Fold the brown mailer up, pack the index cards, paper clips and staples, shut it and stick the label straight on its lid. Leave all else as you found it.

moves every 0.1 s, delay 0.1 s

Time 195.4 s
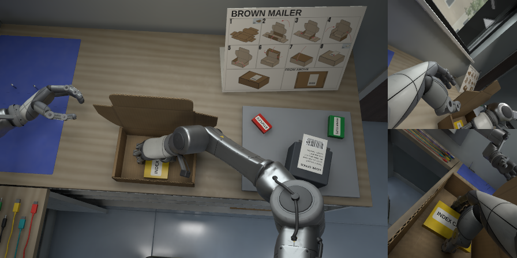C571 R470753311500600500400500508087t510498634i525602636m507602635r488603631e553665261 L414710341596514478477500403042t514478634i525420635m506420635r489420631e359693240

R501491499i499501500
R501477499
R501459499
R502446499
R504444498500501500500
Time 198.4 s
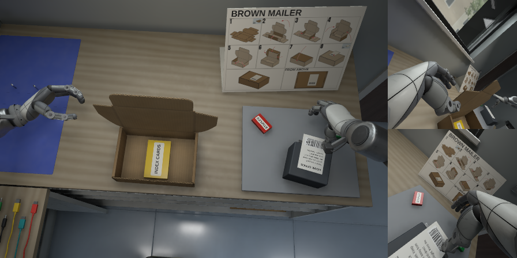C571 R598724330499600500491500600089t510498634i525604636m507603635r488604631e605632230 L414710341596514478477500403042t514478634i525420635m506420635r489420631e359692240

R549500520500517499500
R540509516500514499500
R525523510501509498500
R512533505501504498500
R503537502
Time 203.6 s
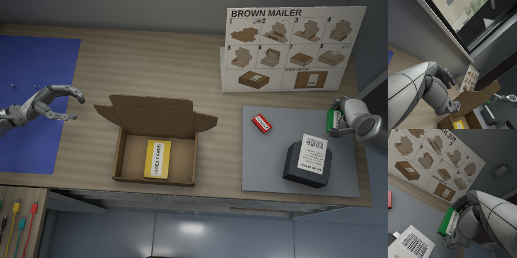C571 R606724333501600501518499598070t512509634i525594636m506595635r489595631e598624238 L414710341596514478477500403042t514478634i525420635m506420635r489420631e359693240

R450498477500498501500t500523498e486469510
R455498479t500523498e491480506
R460499479498499500500t500523498e495487502
R459501477t500523498e498495501
R454500476t500523498e499499501
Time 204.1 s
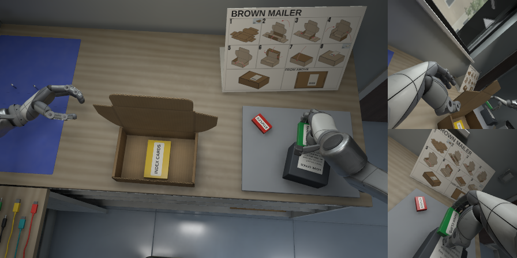C571 R584724323500600501516500599070t512508634i525594636m506595635r489595631e595609239 L414710341596514477477500403042t514478634i525420635m506420635r489420631e359693240

R451500476500499500500t500523498e500503501
R450499476500498500500t500523498e501508501
R450499476t500523498e502513501
R451499476500499500500t500523498e502519502
R451500476500499500500t500523498e501523504
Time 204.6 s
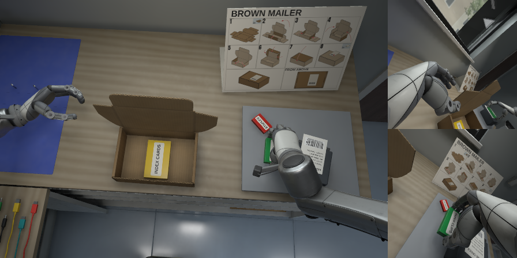C571 R556724310500600500514500599070t512508634i525594636m506595635r489595631e596610238 L414710341596514477477500403042t514478634i525420635m506420635r489420631e359693240

R451500477500498500500t500523498e498526507
R450499480t500523498e491521514
R448499484500498501500t500523498e481516522
R446499492t499523498e472512529
R446500498t499523498e464510533
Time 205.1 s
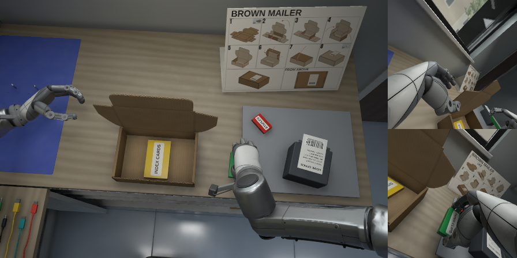C571 R528724300500600500511500599070t512508634i525594636m506595635r489595631e593621243 L414710341596514478477500403042t514478634i525420635m506420635r489420631e359692240

R446499505499499500500t499523498e459506534
R448499511500498500500t499523498e459506531
R449499516500498500500t499523498m501494500e456506529
R451501517t499523498e455508526
R458509516501499500500t499523498e460514522
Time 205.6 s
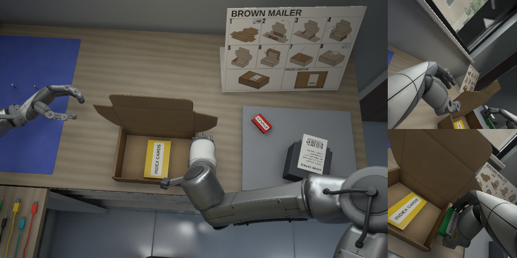C571 R500724306500600499509501600070t512508634i525594636m507595635r489595631e573625260 L414710341596514478477500403042t514478634i525420635m506420635r489420631e359693240

R467521513t499523497e466521515
R480530508501499501500t499523497e476527509
R492535503t499523497
R500539499t499523498
R502537498t499523498
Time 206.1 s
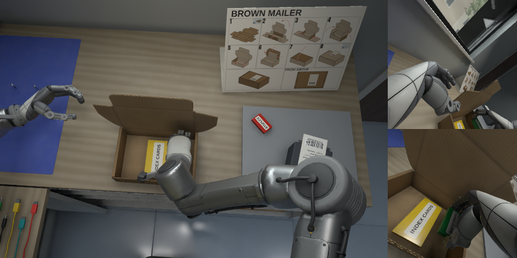C571 R487739311500600500508500600070t512508634i525594636m507595635r489595631e557636267 L414710341596514478477500403042t514478634i525420635m506420635r489420631e359692240

R503524498t499523498e495520499
Rt499523498i499487499m499494499e498505500
Rt499524498
Rt499524498
Rt499524498
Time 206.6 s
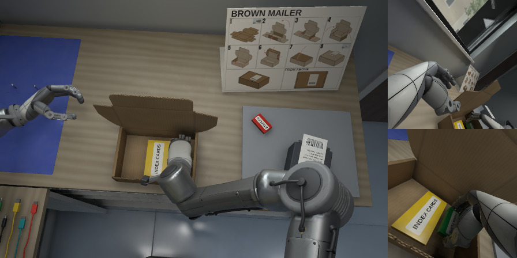C571 R487747311500600500508500600070t512508634i525594635m507594635r489594631e555644267 L414710341596514478477500403042t514478634i525420635m506420635r489420631e359693240

Rt499524498
Rt499524498
R503500500t499524498
R504500500t499524498
Rt499524498
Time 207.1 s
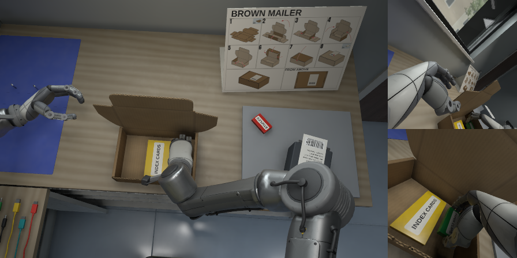C571 R488747311500600500508500600070t512508634i525594635m507594635r489594631e556644266 L414710341596514478477500403042t514478634i525420635m506420635r489420631e359693240

Rt499524498
Rt499524498
Rt499524498
R501502498t499524498
R501507498t499524498
R501511499t498524498
R500511499t498524498m500495500
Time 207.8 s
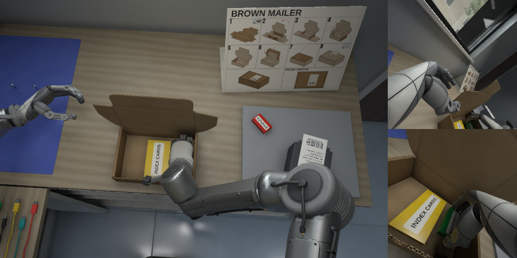C571 R488749311500600500508500600070t512508634i525594635m507594635r489594631e556646266 L414710341596514478477500403042t514478634i525420635m506420635r489420631e359693240

R500508499t498524498
R501504498t498524498
Rt498524497
Rt498524497
Rt498524497
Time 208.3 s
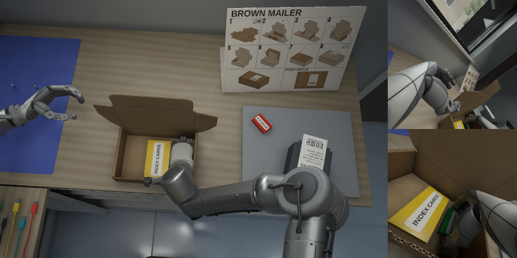C571 R488753311500600500508500600070t512508634i525594635m507595635r489594631e556649265 L414710341596514478477500403042t514478634i525420635m506420635r489420631e359693240

Rt498523497m500494499
Rt498523497
R500499499t498523498
Rt498524498
Rt498524498
Rt498524498
Rt498524498
Rt498518499i500490500m500496500r500497500
Rt499506500i500497500m500499500r500499500
Rt500499500i500501500m500501500r500501500
hold
Ri500501500m500501500r500501500
Rt500499500i500501500m500501500r500501500
Rt500498500i500503500m500503500r500503500
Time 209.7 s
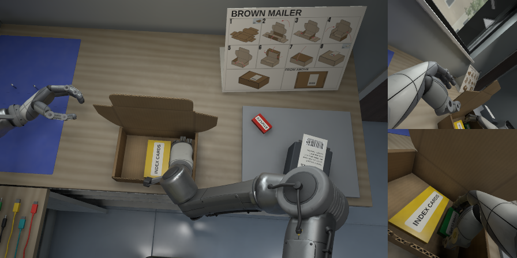C571 R488753311500600500508500600074t511506634i525596635m507596635r489596631e555649266 L414710341596514478477500403042t514478634i525420635m506420635r489420631e359693240

Rt499493500i500506500m500507500r500507500
Rt499494500m500505500r500506500
Rt499497500
R501498499
R501494499
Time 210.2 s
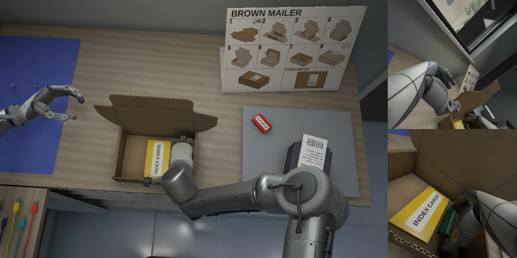C571 R488753311500600500508500600086t510500634i525602635m507602635r489602631e555649266 L414710341596514478477500403042t514478634i525420635m506420635r489420631e359693240

R501486499
R501469499e502476504
R501454499e506461504
R502447498e508458502
R505450496499499500500e511461499
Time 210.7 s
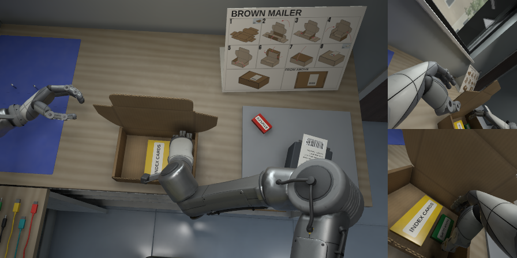C571 R488738311500600501508499600086t510500634i525602635m507602635r489602631e557639267 L414710341596514478477500403042t514478634i525420635m506420635r489420631e359693240

R520463491499495500500e524467491
R536477485500492499500e538476483
R547489481500490500500e546485475
R551498480499489500500e549491470
R552500484499487500500e546491467
